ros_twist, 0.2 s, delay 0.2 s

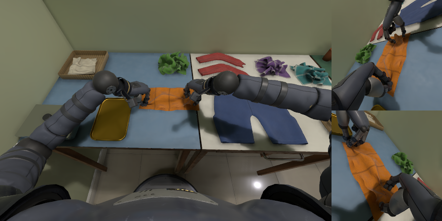R 503 -120 16, 1 1 -100, 87 49 1, 39, tips 15 21 124, 23 74 125, 6 76 125, -10 40 64, -21 39 58. L 478 98 19, 0 0 -100, -70 71 0, 0, tips 15 -41 125, 23 -48 125, 6 -50 126, -11 -43 56, -22 -42 51. Base. Head 0 57. Camera 120 0 516, 54 0 -84, 0 -100 0

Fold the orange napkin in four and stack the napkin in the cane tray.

right_twist: {linear: {x: -0.009, y: -0.010, z: 0.000}, angular: {x: 0.00, y: 0.00, z: 0.00}}
right_gripper: {position: 0.068}
right_thumb: {thumb_x: 0.000, thumb_y: -0.018, thumb_z: 0.000}
right_index: {index_x: 0.000, index_y: 0.000, index_z: 0.000}
right_middle: {middle_x: 0.000, middle_y: 0.000, middle_z: 0.000}
right_ring: {ring_x: 0.000, ring_y: 0.000, ring_z: 0.000}
right_little: {little_x: 0.000, little_y: 0.000, little_z: 0.000}
left_twist: {linear: {x: 0.000, y: 0.000, z: 0.000}, angular: {x: 0.00, y: 0.00, z: 0.00}}
left_gripper: {position: 0.000}
left_thumb: {thumb_x: 0.000, thumb_y: 0.000, thumb_z: 0.000}
left_index: {index_x: 0.000, index_y: 0.000, index_z: 0.000}
left_middle: {middle_x: 0.000, middle_y: 0.000, middle_z: 0.000}
left_ring: {ring_x: 0.000, ring_y: 0.000, ring_z: 0.000}
left_little: {little_x: 0.000, little_y: 0.000, little_z: 0.000}
cmd_vel: {linear: {x: 0.000, y: 0.000}, angular: {z: 0.00}}
head: {pan: 0.00, tilt: 0.00}
